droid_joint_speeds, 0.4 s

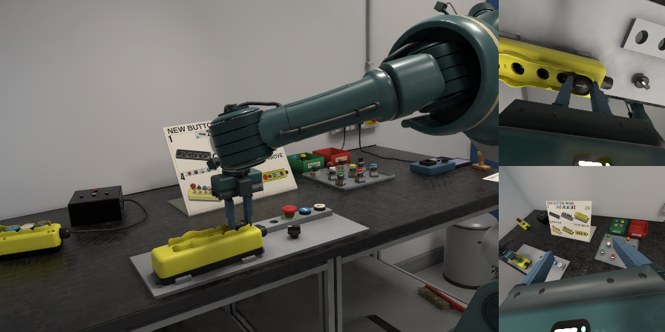R joints 23 73 13 137 -102 70 26, 428 -273 435, 82 35 -44, 39 -92 -1, 110. L joints 65 59 -78 95 -103 82 27, 465 327 91, 0 0 -100, -15 -99 0, 32. Torso joints 439. Base. Camera -307 857 459, 78 -58 -24, -60 -79 -7

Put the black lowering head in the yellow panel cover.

[0.05, 0.03, -0.08, -0.01, -0.01, -0.03, 0.02, 0.00, -0.07, -0.04, -0.02, -0.08, -0.04, -0.08, -0.03, 0.81, 0.000, 0.000, 0.000, 0.000]
